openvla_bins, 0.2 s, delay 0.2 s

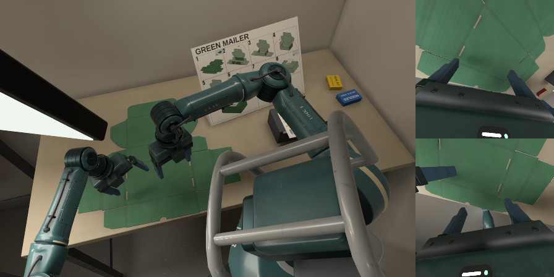R -99 79 806, -1 62 79, 78 -49 39, 85. L -244 131 869, 35 37 86, 76 -64 -3, 110. Base. Camera 857, -7 -57 -82

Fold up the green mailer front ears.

130 133 139 121 122 138 131 128 128 128 128 128 128 255 128 128 128
